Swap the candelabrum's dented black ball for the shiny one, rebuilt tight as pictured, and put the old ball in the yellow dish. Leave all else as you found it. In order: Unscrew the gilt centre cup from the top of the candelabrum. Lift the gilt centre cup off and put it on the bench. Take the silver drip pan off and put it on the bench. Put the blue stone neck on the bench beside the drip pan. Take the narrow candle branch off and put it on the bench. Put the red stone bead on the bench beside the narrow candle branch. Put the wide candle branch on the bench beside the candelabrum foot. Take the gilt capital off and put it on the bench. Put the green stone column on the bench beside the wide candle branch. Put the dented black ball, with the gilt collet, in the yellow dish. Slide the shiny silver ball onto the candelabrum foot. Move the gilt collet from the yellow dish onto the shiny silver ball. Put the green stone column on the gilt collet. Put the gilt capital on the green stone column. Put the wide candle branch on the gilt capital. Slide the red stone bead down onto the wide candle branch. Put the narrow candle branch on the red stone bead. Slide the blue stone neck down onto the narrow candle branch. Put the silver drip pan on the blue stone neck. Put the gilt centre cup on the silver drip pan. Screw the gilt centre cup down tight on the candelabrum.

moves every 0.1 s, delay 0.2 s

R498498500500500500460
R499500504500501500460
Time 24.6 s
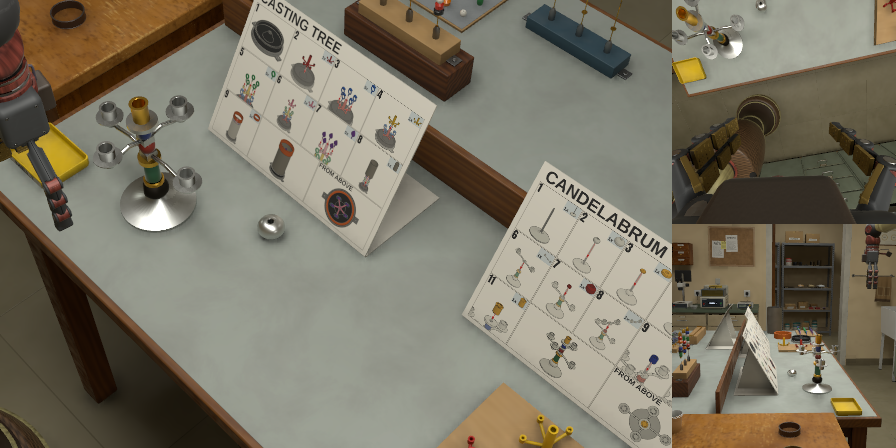C551 R407729452499600499558500418132e306642467

R500502510500503499460
R502506522501507499500
R503510534501511500460
R505515544500515500460
R507518550500517500460
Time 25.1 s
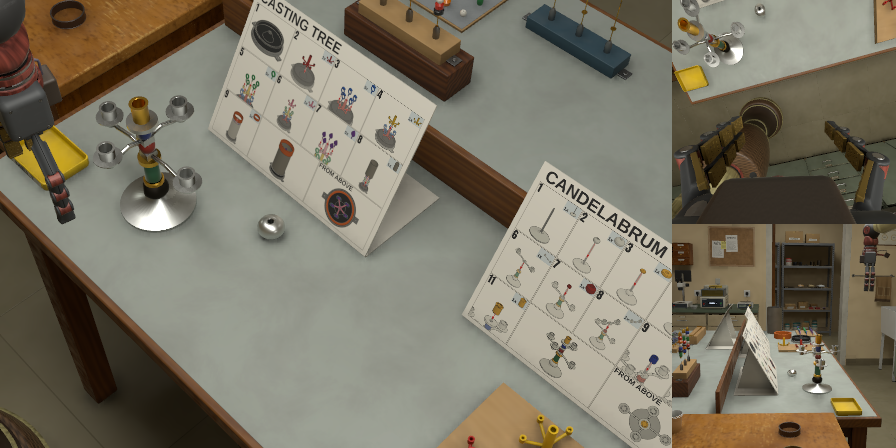C551 R409732461500600500550500413114e307642469

R507518553501518500460
R507517553501518500460
R506517553501518500465
R506518553501518499500
R507518553501518499500
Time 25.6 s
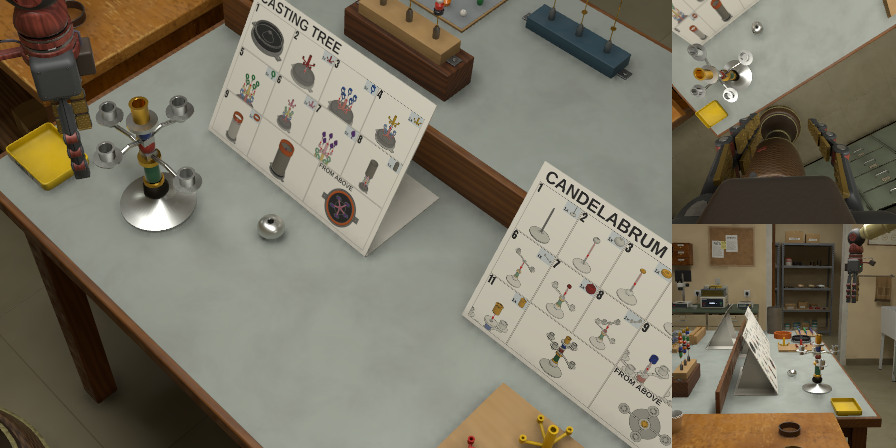C551 R413742487499600498520499402068e314644473

R507518553502518500500
R508518554502519500500
R508519553501519500500
R507518552501518499500
R507518551501518499500
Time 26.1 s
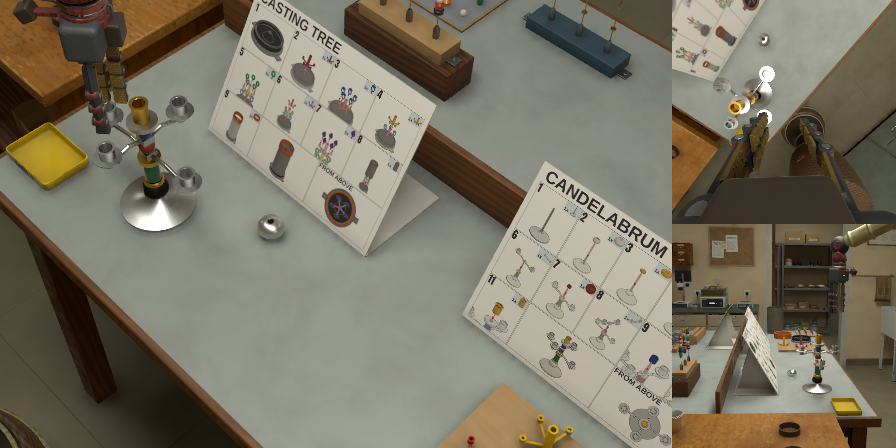C551 R418752515499600499487499401051e325648482

R506515546502516500500
R506513539502514500500
R504509528501510499500
R502505517501506499500
R501501508501503500500
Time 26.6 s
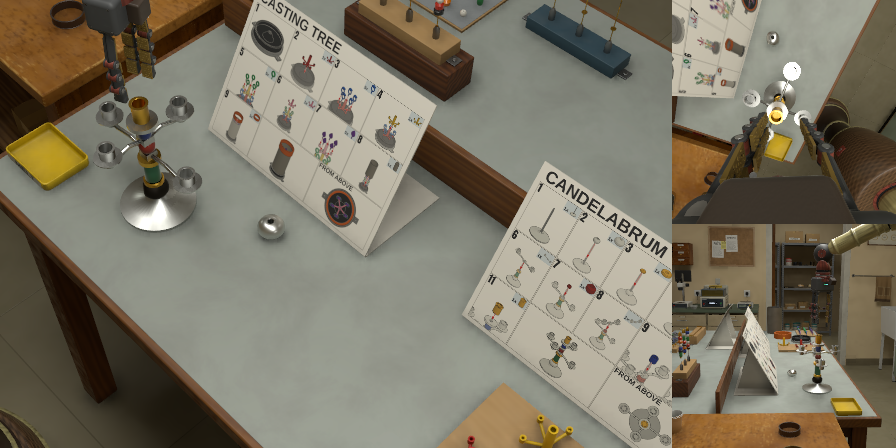C551 R421761537499600499461499408051e334654492

hold
hold
hold
R499498499
hold
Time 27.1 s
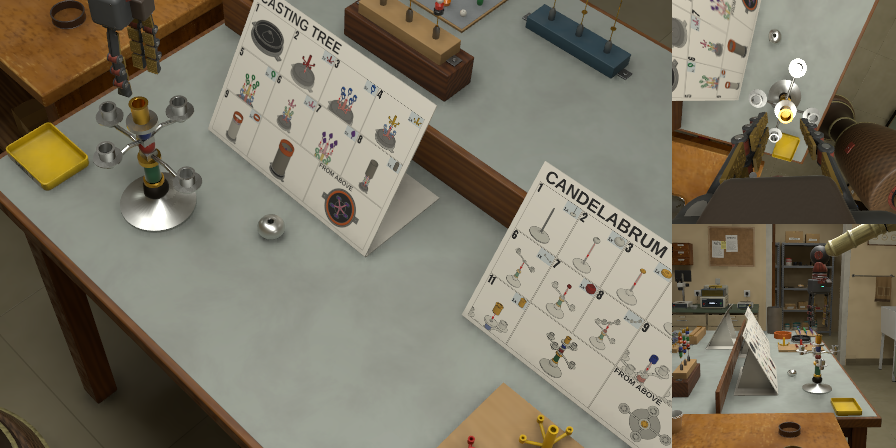C551 R421761539499600499459499409051e336654493

hold
R499497498
hold
R498497499
R498498499
R499498499
hold
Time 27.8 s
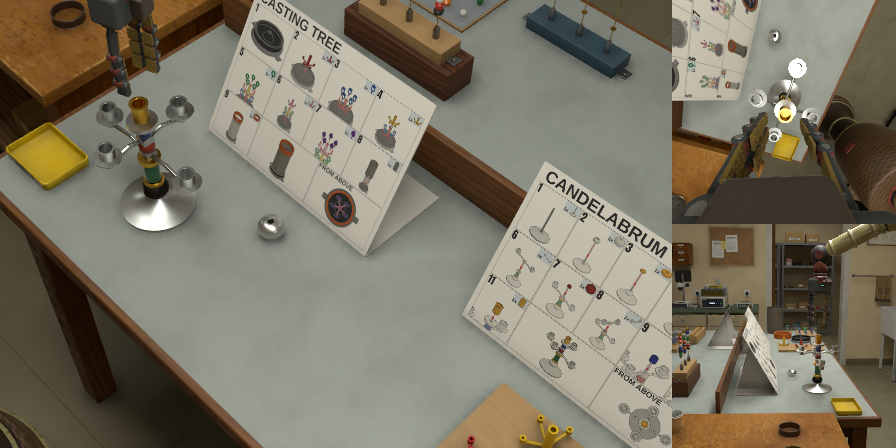C551 R421761539499600500459499409051e335654493

hold
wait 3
R499505498
R498513498
R497525497
R498532498
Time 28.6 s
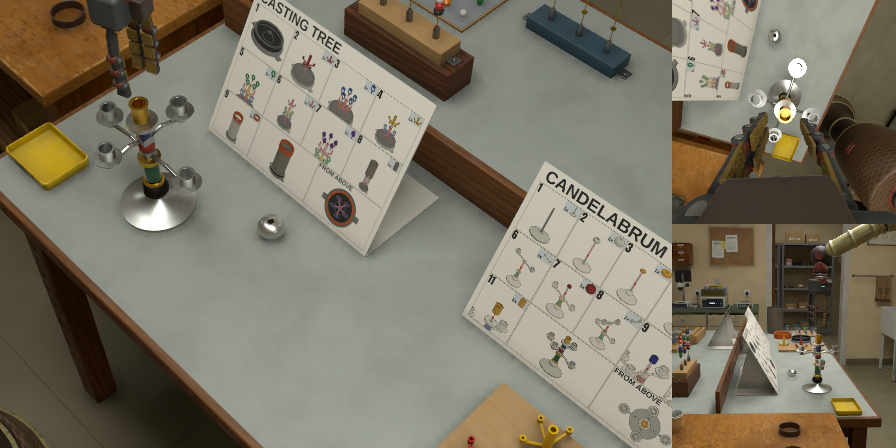C551 R421764539499600499459499409051e336655493

R498533498
R499527498500500499461
R499519498
R498512499
R499504499
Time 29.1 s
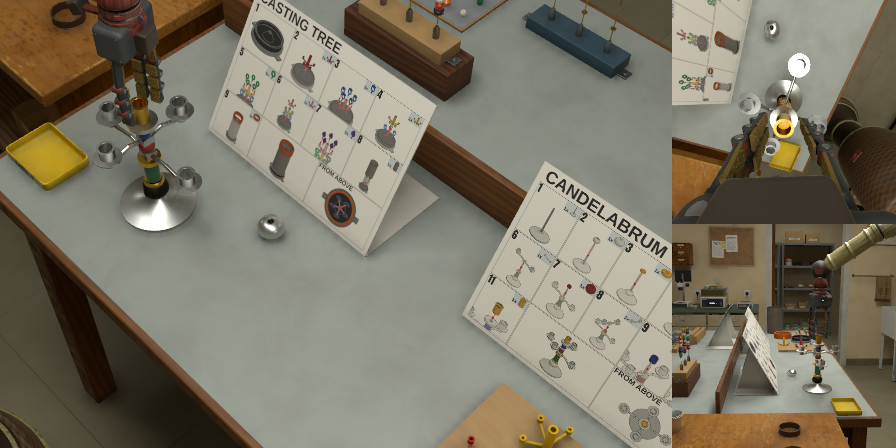C551 R421779538500600499459499409051e340658496

R499500499
hold
hold
hold
hold
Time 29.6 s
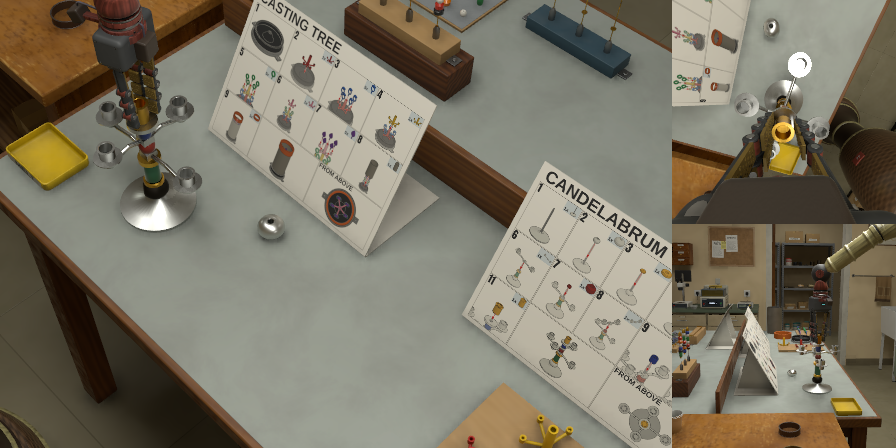C551 R421780539500600500459500409027e340658496

hold
R499498499500479500500
R499498499500458500500
R499498499500448500500
R499498499500447500500
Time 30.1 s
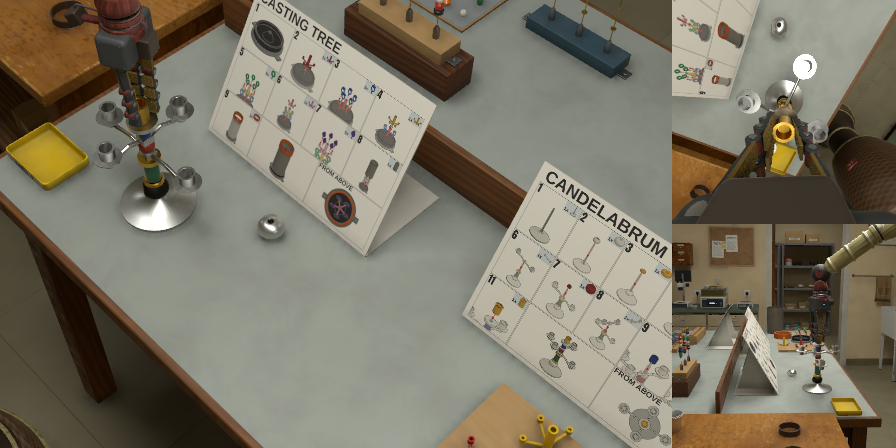C551 R421780539500600499486499401026e340658496

R499498499500447500500
R499498499500447500500
R499498499500447500500
R499498499500446500500
R499498499500446499500
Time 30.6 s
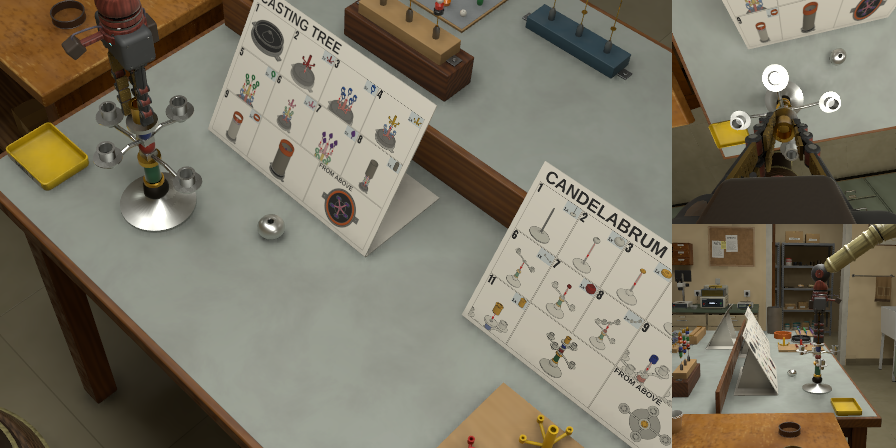C551 R421780539500600499572500431026e340659496

R499498499500447499500
R499498499500447500500
R499498499500447500500
R499498499500447499500
R499498499500447499500
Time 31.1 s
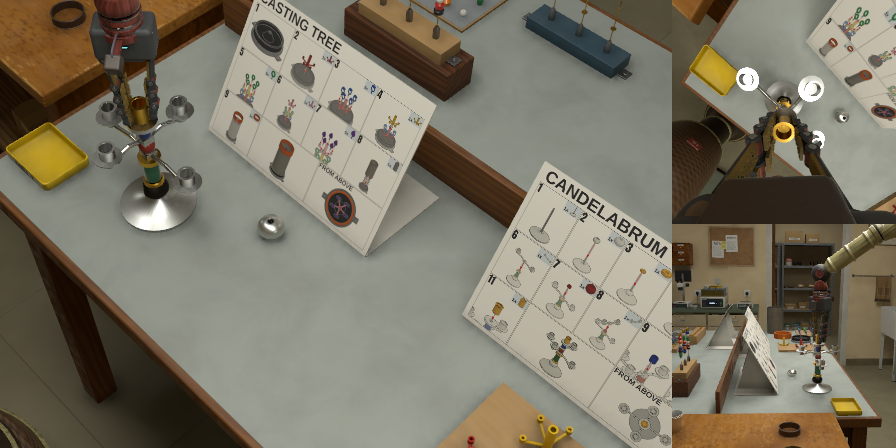C551 R420780539500600500598500519026e340659496

R499498499500447499500
R499498499500447499500
R499498499501447499500
R499498499501447499500
R499498499501447499500
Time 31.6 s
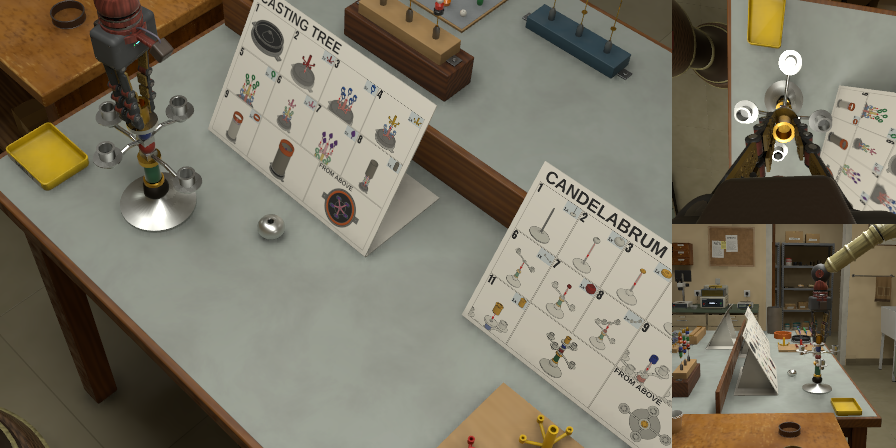C551 R420780539500600500542500591026e340659496

R499498499501450499500
R499498499501468500500
R499498499500487500500
hold
hold
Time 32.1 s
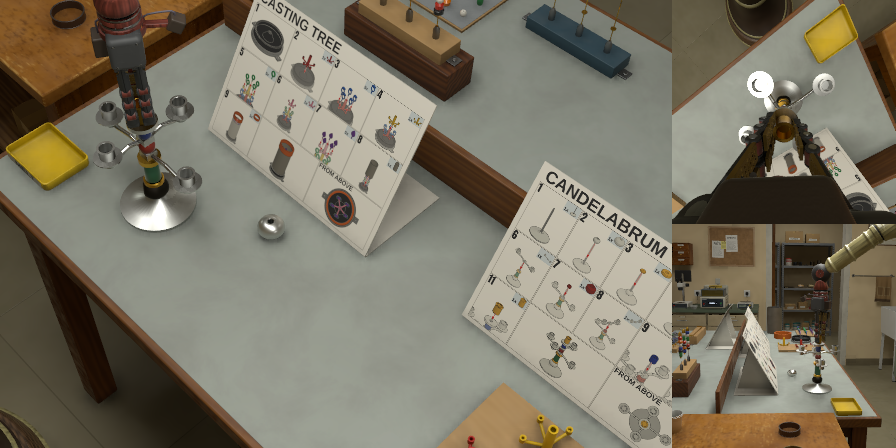C551 R420780539500600500476500597026e340659496

R499498499500501500514
hold
hold
hold
hold
hold
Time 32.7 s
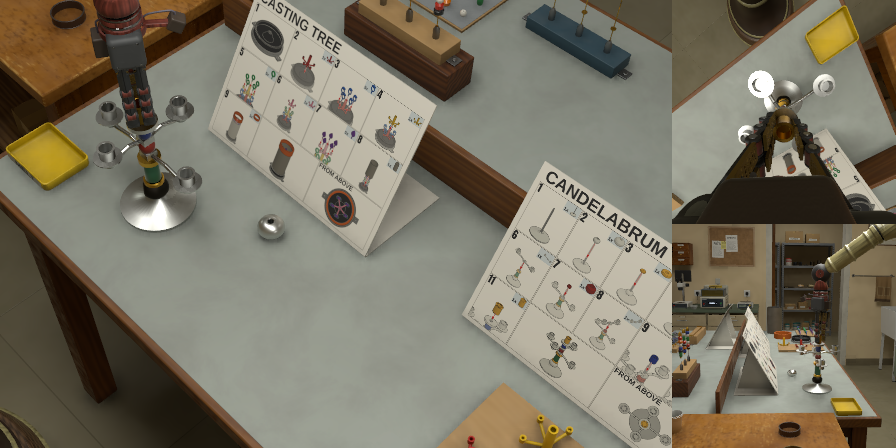C551 R420780539500600500477500597030e340659496

R499499500500503500500
R499499500500523500500
R499499499500544500500
R500498499500555500500
R500498499500557500500
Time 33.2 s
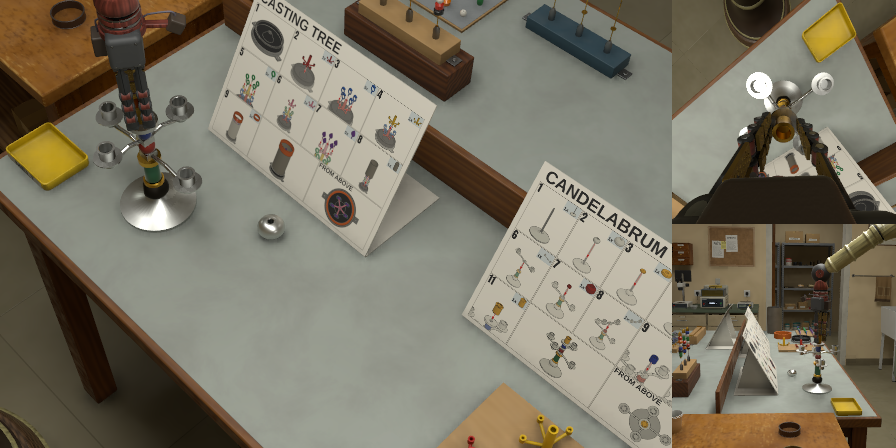C551 R420780539500600500498500600040e340659496

R499499499500558500500
R499499499500558500500
R499498499500558500500
R499498499500557500500
R499499499501557500500
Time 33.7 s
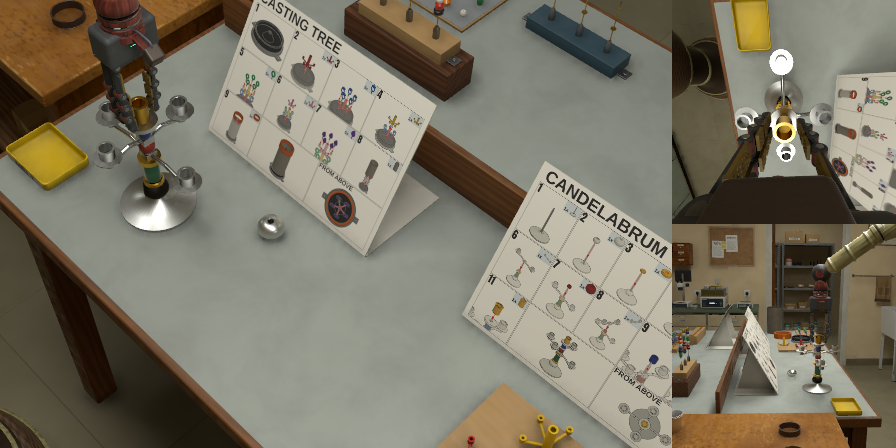C551 R420780539500600500584500554040e340659496

R499499499501558500500
R499498499500558501500
R500498499500558501500
R500498499500557501500
R499499499500557500500
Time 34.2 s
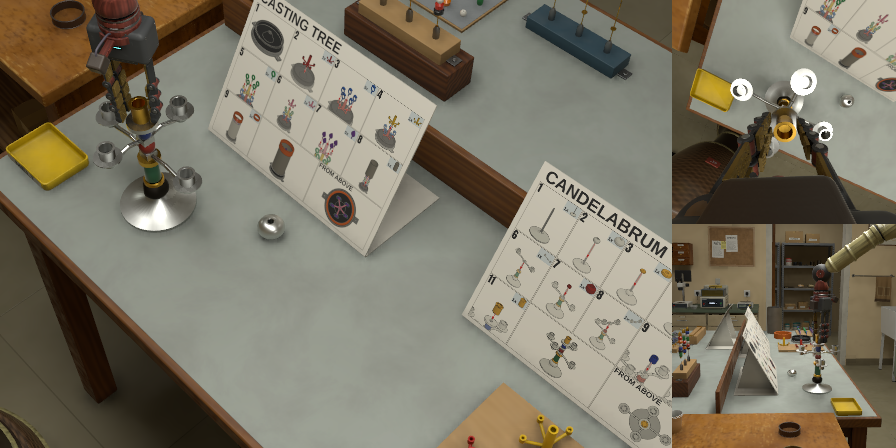C551 R420780539500600500589500455040e340659496

R499498499500558500500
R499498499500558500500
R499498499500558501500
R499499499500557501500
R500499499500557500500
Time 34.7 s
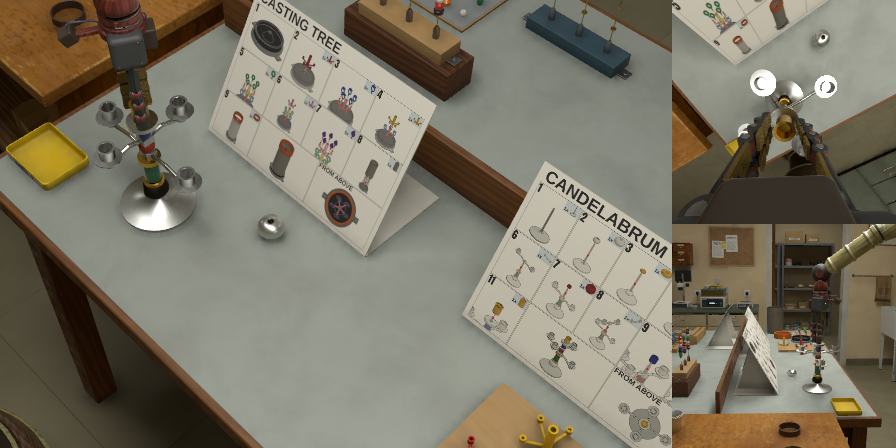C551 R420780539500600499507499400040e340659496

R500498499500558500500
R499498499500558500500
R499498499500558500500
R499499499500557500500
R499498499501557500500
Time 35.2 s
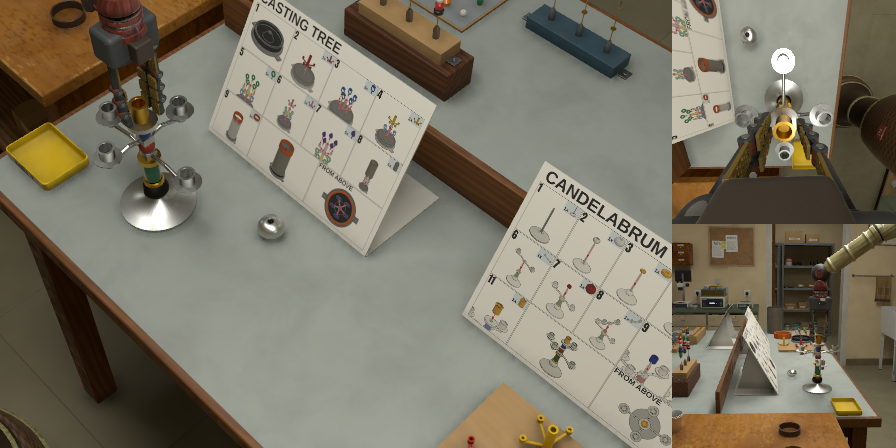C551 R420780539500600499418499443040e340659496

R500498499500558500500
R500498499500558500500
R499499499500557500500
R499499499500554500500
R499499499500535500500
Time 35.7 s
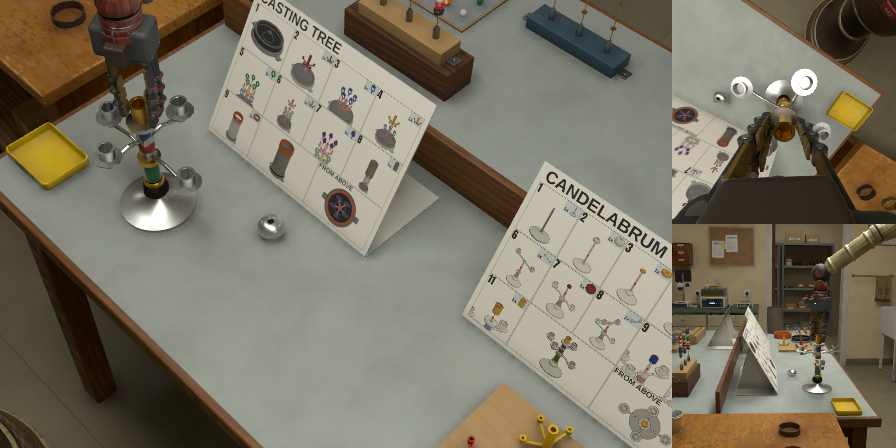C551 R420780539500600500409500542040e340659496

hold
R499498499500502500500
R499498499500500500473
hold
hold
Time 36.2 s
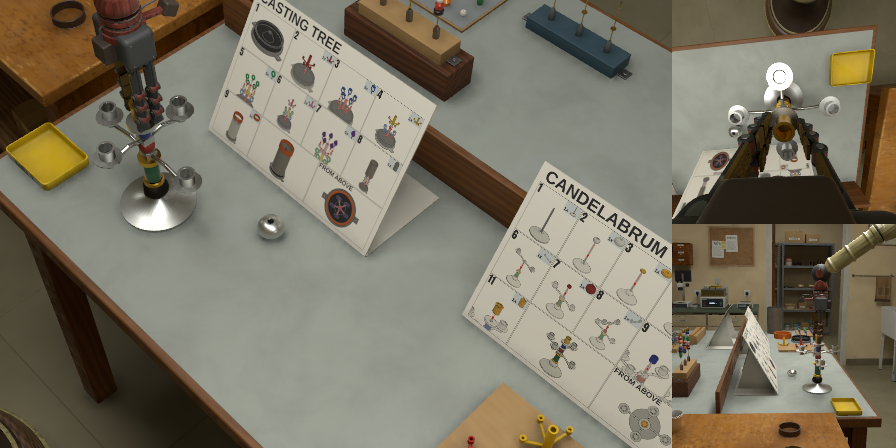C551 R420780539500600500434500575040e340659496

hold
hold
hold
hold
hold
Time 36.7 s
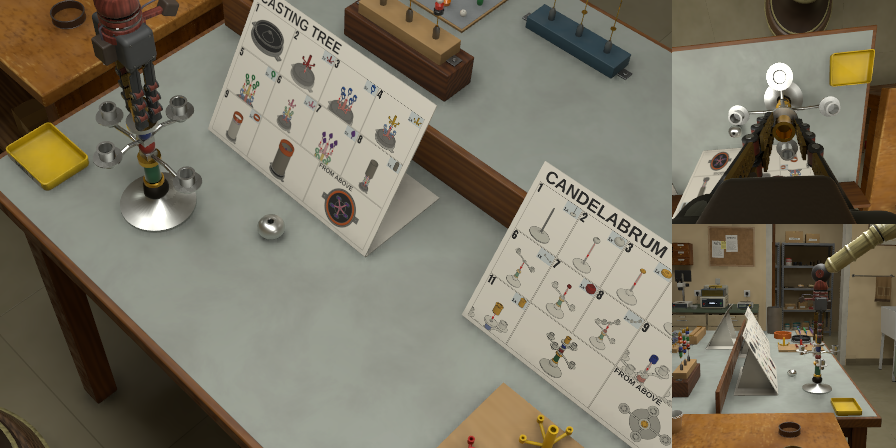C551 R420780539500600500434500575027e340659496

hold
hold
R499498499500496500500
R499498499500477500500
R499498499500456500500
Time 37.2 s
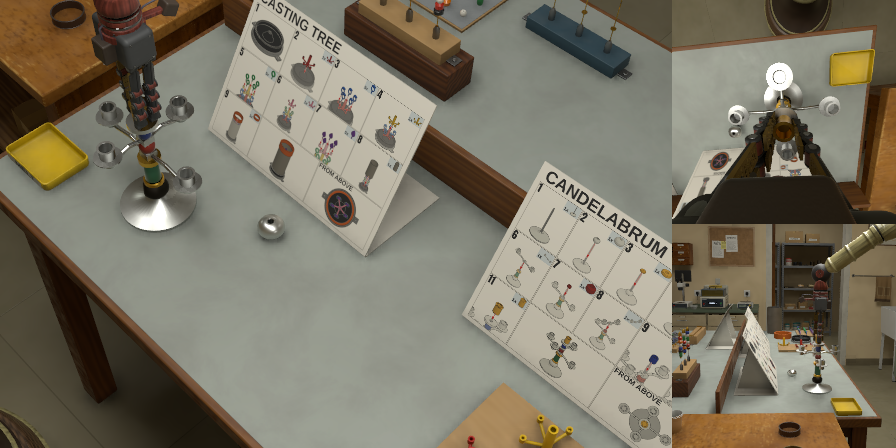C551 R420780539500600500432500574026e340659496

R499498499500445500500
R499498499500443500500
R499498499500442499500
R499498499501442499500
R499498499501442500500
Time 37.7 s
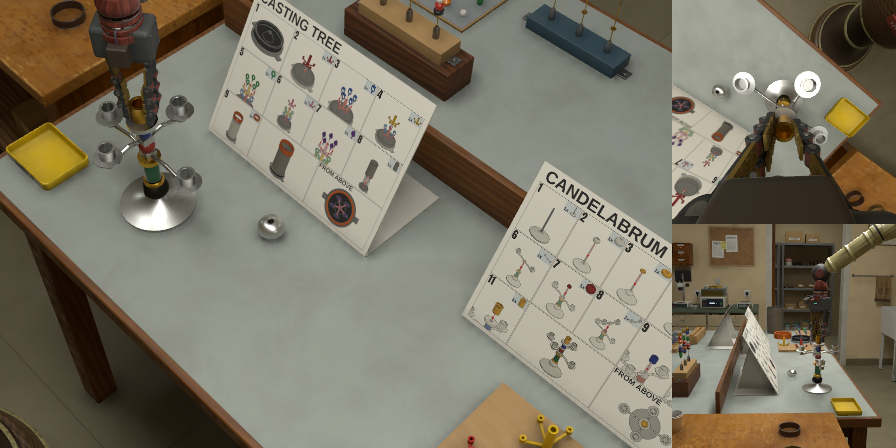C551 R420780539500600500400500491026e340659496

R499498499500442500500
R499498499500442499500
R499498499500442499500
R499498500500442499500
R499498500500443500500
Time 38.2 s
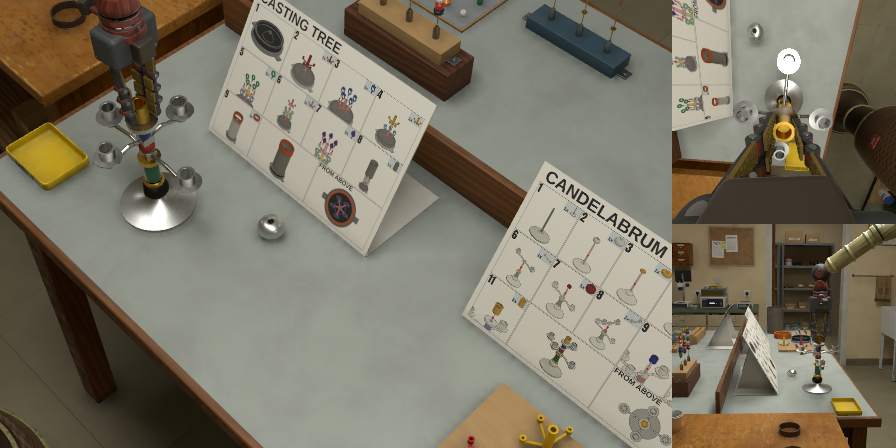C551 R420780539500600500457499410026e340659496

R499498500501443500500
R499498499501442500500
R499498499500442499500
R499498500500442499500
R499498500500442500500
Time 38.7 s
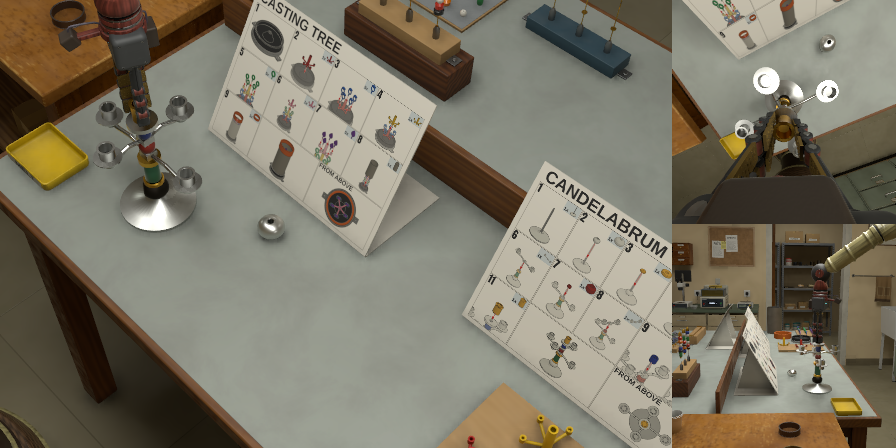C551 R420780539500600499555500417026e340659496

R499498500500442500500
R499498499500443500500
R499498499500443500500
R499498499500442499500
R499498499500442499500
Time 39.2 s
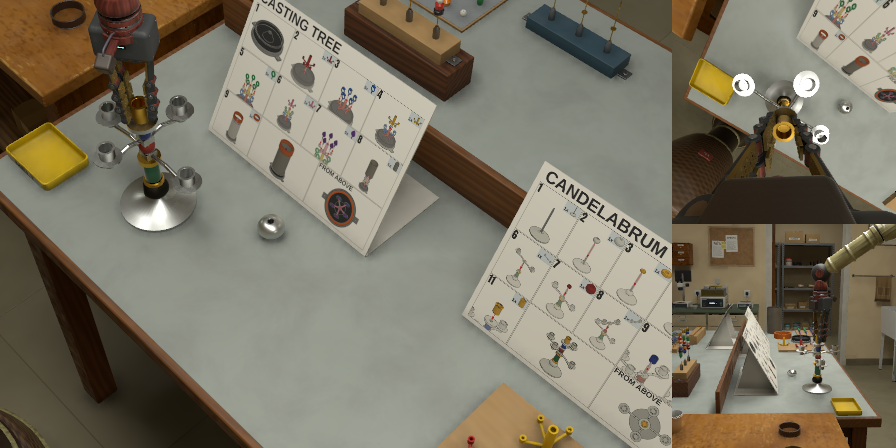C551 R420780539500600500600500505026e340660496

R499498499500442499500
R499498499501442499500
R499498499501442499500
R499498499500443499500
R499498499500443499500
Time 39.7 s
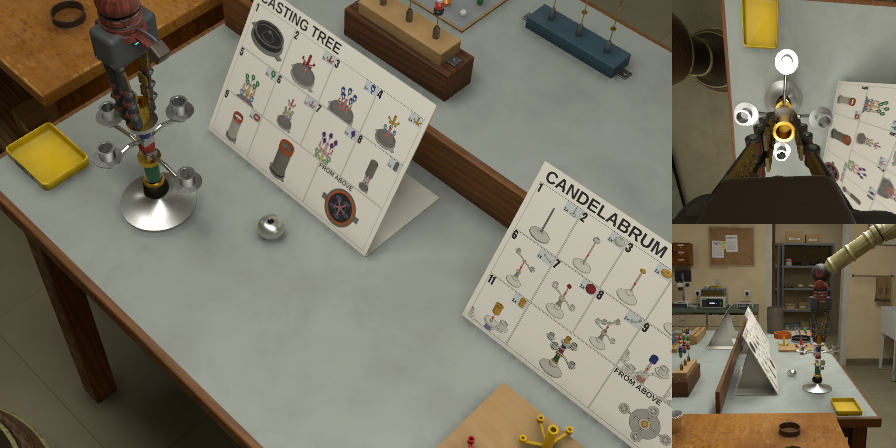C551 R420780539500600500546500589026e340660495

R499498499500446499500
R499498499500465500500
R499498499500486500500
Re506496503
hold
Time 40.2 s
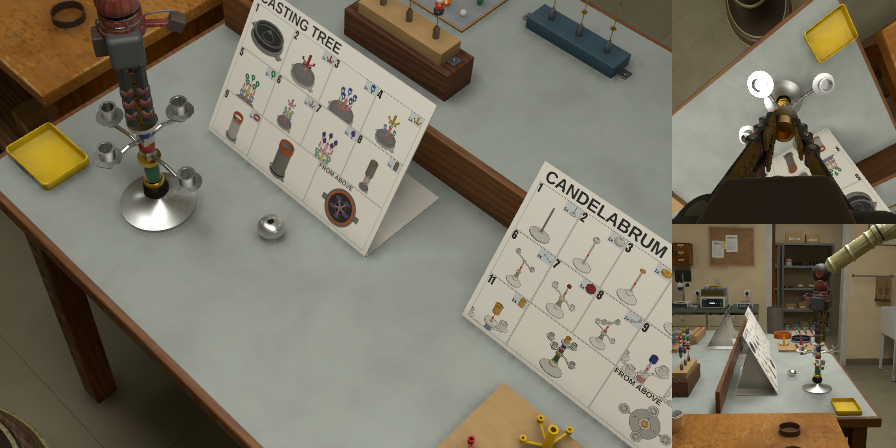C551 R420780539500600500477500597026e340660495

hold
hold
R499498499500500500513
hold
hold
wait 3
